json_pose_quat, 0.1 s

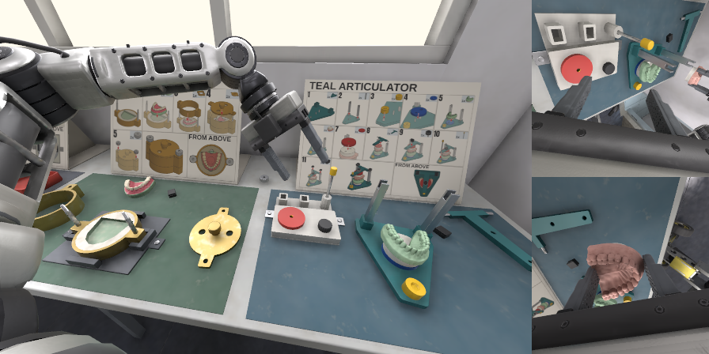R 412 -325 118, -1 21 -98, -88 -47 -9, 60. L 425 94 147, 0 -63 -78, 7 -78 63, 76. Base. Camera 121 36 327, 75 33 -57, 40 -91 0
{"right": {"position": [0.412, -0.325, 0.118], "rotation": [0.088, -0.855, 0.508, 0.058], "gripper": 0.060}, "left": {"position": [0.425, 0.094, 0.147], "rotation": [0.333, 0.943, 0.031, -0.013], "gripper": 0.076}, "base": [0.000, 0.000, 0.000]}

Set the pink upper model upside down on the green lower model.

{"right": {"position": [0.420, -0.269, 0.147], "rotation": [0.197, -0.800, 0.550, 0.139], "gripper": 0.050}, "left": {"position": [0.440, 0.078, 0.187], "rotation": [0.513, 0.858, 0.013, -0.011]}}
